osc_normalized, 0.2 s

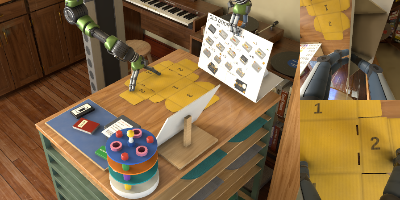R 469 -53 2, 50 8 -86, 22 -98 3, 126, tips 0 -104 126, 12 103 129, -12 102 129. L 742 298 308, 9 -21 -97, 2 98 -21, 0, tips 0 7 144, 12 -9 146, -12 -8 146. Base. Camera 1917 -917 1160, -68 42 -60, 54 84 -4

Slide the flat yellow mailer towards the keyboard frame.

[0.004, -0.163, -0.001, -0.001, 0.001, 0.007, -1.00, 0.000, 0.000, 0.000, 0.000, 0.000, 0.000, 0.000, 0.008, -0.004, -0.002, -0.002, -0.086, 0.000, 0.000, 0.000, 1.00, 0.000, 0.000, 0.000, 0.000, 0.000, 0.000, 0.000, 0.000, 0.000, 0.000, 0.000, 0.000]
